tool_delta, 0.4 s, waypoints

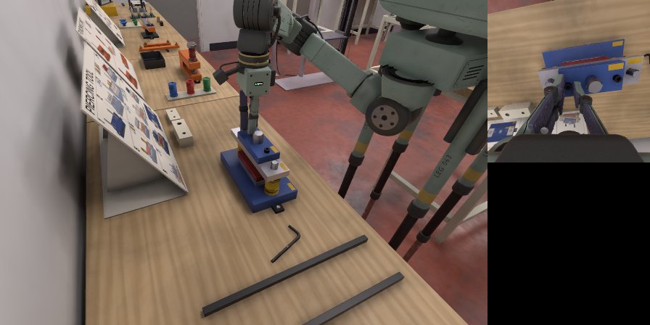R 25 334 550, 0 100 0, 27 0 -96, 15. Base. Camera 477, 2 64 77, 100 -3 0

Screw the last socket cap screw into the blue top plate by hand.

R501499500500500395500
